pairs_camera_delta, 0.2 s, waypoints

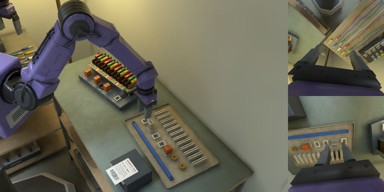R 3 66 1228, -1 72 70, -54 -59 60, 38. L -630 -316 1412, 0 72 69, -92 -28 29, 94. Base. Camera 1018, 0 -72 -69

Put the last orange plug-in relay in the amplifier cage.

R: position x=+47 y=+54 z=-32 rotation rx=-0.5 ry=+2.3 rz=+1.6 | L: position x=+0 y=+0 z=+0 rotation rx=+0.0 ry=+0.0 rz=+0.0 | base forward=+0 left=+0 turn_left=+0.0
